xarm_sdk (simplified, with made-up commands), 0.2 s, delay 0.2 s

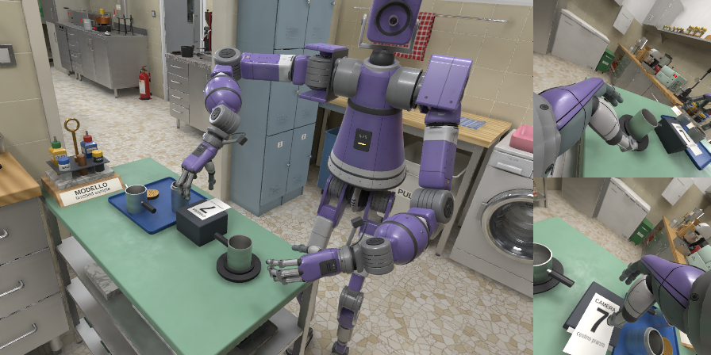R 456 -337 973, 0 0 -100, 98 -21 0, 73, tips 15 2 124, 24 90 125, 6 91 125, -10 40 66. L 504 -15 924, -18 -91 -38, -98 19 0, 80, tips 15 1 124, 21 -94 125, 4 -95 125, -12 -95 122. Base. Camera 1134 267 1486, -78 -44 -45, -52 85 8
right.set_servo_cartesian([456.2, -336.8, 973.3, 180.0, 0.1, 78.0])
right.set_gripper_position(648)
right.move_thumb(15.2, 2.3, 124.4)
right.move_index(24.0, 90.3, 125.3)
right.move_middle(6.3, 90.8, 125.3)
right.move_ring(-10.2, 40.2, 66.0)
left.set_servo_cartesian([503.8, -14.9, 924.5, -179.9, -67.5, -101.3])
left.set_gripper_position(710)
left.move_thumb(14.7, 0.7, 124.2)
left.move_index(20.9, -94.2, 125.3)
left.move_middle(4.1, -94.8, 125.3)
left.move_ring(-12.4, -94.9, 121.6)
base.move(0.0, 0.0, 0.0)

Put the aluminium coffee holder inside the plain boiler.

right.set_servo_cartesian([419.3, -429.5, 974.5, 180.2, 0.2, 54.5])
right.set_gripper_position(653)
right.move_thumb(14.9, 2.2, 124.4)
right.move_index(24.0, 91.0, 125.3)
right.move_middle(6.2, 91.5, 125.2)
right.move_ring(-10.2, 40.2, 66.1)
left.set_servo_cartesian([503.8, -14.5, 924.4, -180.0, -67.5, -101.2])
left.set_gripper_position(708)
left.move_thumb(15.0, 0.9, 124.4)
left.move_index(20.9, -94.4, 125.3)
left.move_middle(4.1, -95.2, 125.3)
left.move_ring(-12.5, -94.8, 121.6)
base.move(-0.1, -0.2, 0.0)
